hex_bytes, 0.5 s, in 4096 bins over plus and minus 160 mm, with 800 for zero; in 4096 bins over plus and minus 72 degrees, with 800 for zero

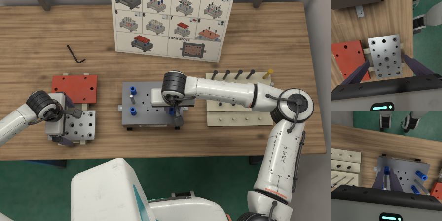R 27 989 256, 0 100 0, -100 0 -2, 19. L -342 1048 217, 0 100 -1, 2 -1 -100, 128. Base. Camera 1104, 1 97 25, 100 -1 0

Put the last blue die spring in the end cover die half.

800800800800800800DF6808810902800800800000800800800
